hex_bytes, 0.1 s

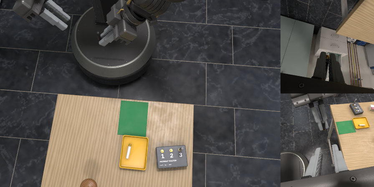R -212 625 403, 62 74 -24, -9 -23 -97, 23. L -109 692 384, -67 73 -16, 12 -11 -99, 8. Camera 910, 0 95 30, 100 0 0

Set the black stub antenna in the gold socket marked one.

7FA7EC8097CF826914CB47937C284581B7DD7A6FFF
